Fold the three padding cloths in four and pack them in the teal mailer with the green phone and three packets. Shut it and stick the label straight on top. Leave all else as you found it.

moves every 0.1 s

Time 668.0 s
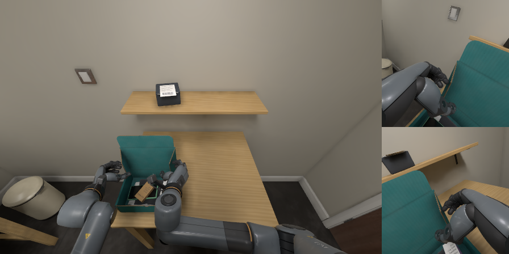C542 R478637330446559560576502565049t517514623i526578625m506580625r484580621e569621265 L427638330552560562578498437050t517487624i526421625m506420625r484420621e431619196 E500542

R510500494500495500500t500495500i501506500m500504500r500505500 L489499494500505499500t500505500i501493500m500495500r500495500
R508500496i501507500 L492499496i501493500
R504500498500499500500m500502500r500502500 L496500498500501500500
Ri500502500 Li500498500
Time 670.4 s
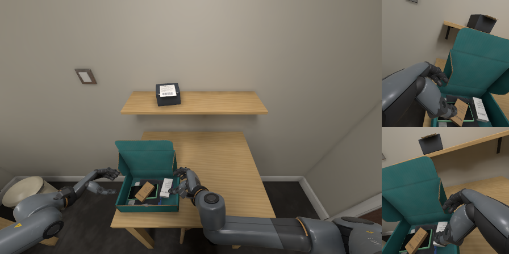C542 R484643318425565517525503597058t516509623i527582625m506585625r484585621e599606265 L422643318574564518527496404059t517492624i527417625m506415624r484415621e375565212 E500542

R502504496500494499500i500500499 L498503496
Ri500502499 L499500499i500499500
Li500498500
Ri500502500
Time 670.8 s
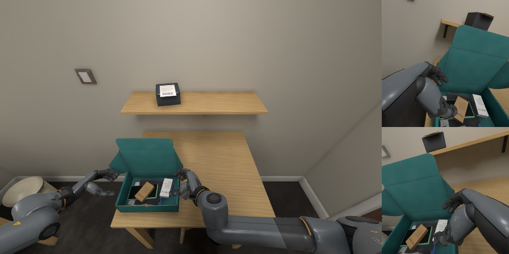C542 R484643318425565514521503598059t516509623i527584624m506585625r484585621e601604265 L421643317574565517525496403060t517492624i527416625m506415624r484415621e373558217 E500542

hold
R501500501t500502500i500498500m500498500r500498500 Lt500498500i500502500m500502500r500502500
R509499501501499500500t500505500i499495500m500495500r500495500e509492499 L492499501501502500500t500495500i500505500m500505500r500505500
R520498500502497500500i499495500m500495500e519485495 L482498501502503500500
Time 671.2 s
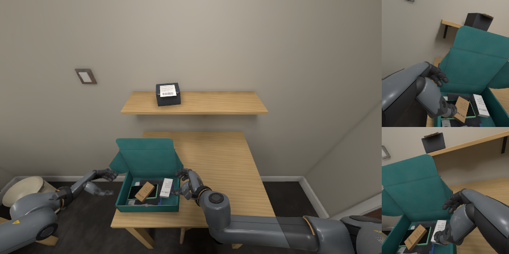C542 R487643318425565514520502598053t516512623i527581624m506582625r484582621e602603265 L419643317574565516523497403054t517489624i527419625m506418625r484418621e373555220 E500542

R528497501502496500500t500501500i500499500m500499500r500496500e526479490 L473497502503504500500t500495500i500504500m500504500r500504500
R533497503503495500500t501505500i500497500m500499500e528475486 L468495503503505500500t500498500m500501500
R532495504504493500500t500502500i500498500m500498500 L468494504503507500500t500501500m500501500
R527496506503492500500t500503500m500498500 L472495505504508500500t500499500i500501500r500501500
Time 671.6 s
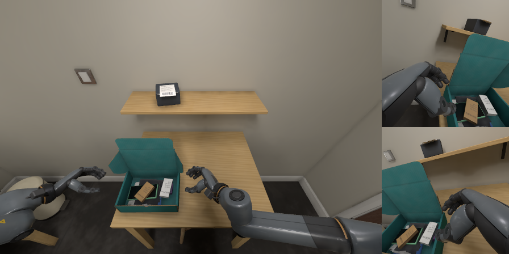C542 R500641319424564510511497599047t517515623i526578625m506579625r485579621e613593260 L405641318575564512514502401049t517487624i526421625m506421625r485421621e373546230 E500542

R517495512502490501500t500500501 L481494510503509499500t500495500i500503500m500502500
R508495519502488503500t500499500 L489494516502512497500t500499500i500501500m500501500
R503495529501486504500t500499500 L495495528501514496500i500499500
R501495538500484503500 L498496538499515496500t500501500
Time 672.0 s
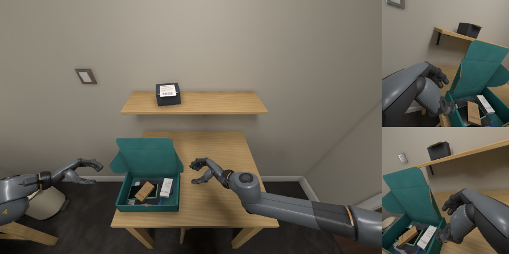C542 R504639329421561497492496600048t517515624i526578625m506579625r485579621e616587261 L401638327580561500496505400047t517485624i526422625m506422625r485421621e372556234 E500542

R500495539499485503500 L501497540499515497500i500499500
R499496535499486503500t500501500 L502497536499514498500
R492497526500489502500 L509497528500511499500
R483498519500492500500 L517497521500509500500
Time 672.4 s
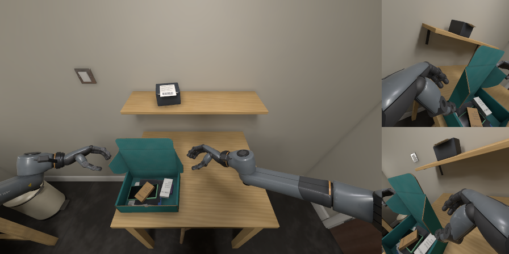C542 R501637341421558481474496596047t517515624i526578625m506579625r485579621e611585272 L404638340580558483477504403047t517485624i526422625m506422625r485421621e375571248 E500542

R479499513500494500500 L521498514500506500500
R479499510501495500500 L520498511501504500500
R486500505 L513499507501503501500
R495499502
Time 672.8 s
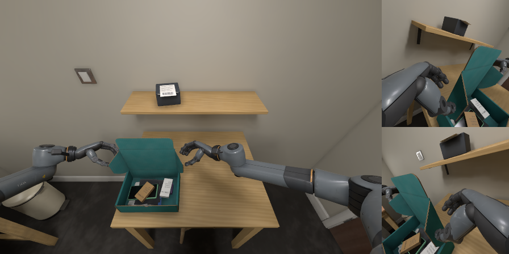C542 R494637345422558476468495595047t517515624i526578625m506579625r485579621e605585280 L411637344578558478470504405047t517485624i526422625m506422625r485421621e378574255 E500542

hold
R500499499500500500500
hold
L500500500
